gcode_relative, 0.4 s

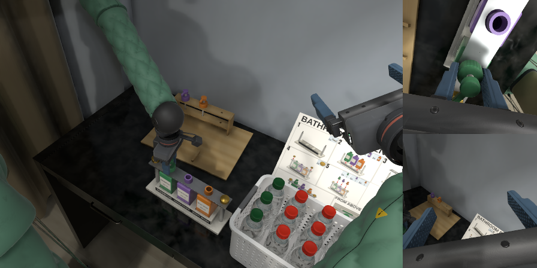R 582 -511 630, 71 67 -21, 68 -59 43, 110. L 543 -122 139, 0 0 -100, -94 -35 0, 35. Base. Camera 129 -574 896, 55 44 -71, 66 -75 5

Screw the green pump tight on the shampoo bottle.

T1 G91 G1 X0.2 Y-0.4 Z-0.2
T2 G91 G1 X0.0 Y-0.3 Z-0.5 A-0.2 B-0.1 C-11.6 S0.0
